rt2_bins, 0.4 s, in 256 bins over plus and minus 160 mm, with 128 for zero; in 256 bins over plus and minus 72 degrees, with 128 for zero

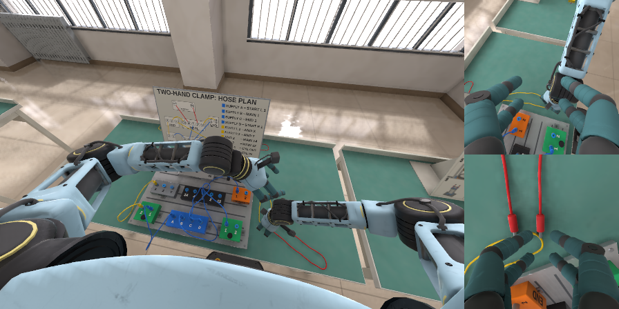R 310 -106 30, 4 7 -100, -88 47 0, 22, tips 19 -19 131, 19 19 131, -19 19 131, -19 -19 131. L 349 -69 343, 18 -69 -70, -97 -26 0, 52, tips 18 34 131, 19 -34 131, -19 -35 131, -19 34 131. Base. Camera 126 14 767, 58 11 -81, 18 -98 0

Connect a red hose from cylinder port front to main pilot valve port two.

0 128 127 113 136 124 128 204 128 128 128 128 128 128 128 128 128 128 128 128 128 128 128 128 128 128 137 128 128 128 128 128 128 128 128 128 128 128 128 128 128 128
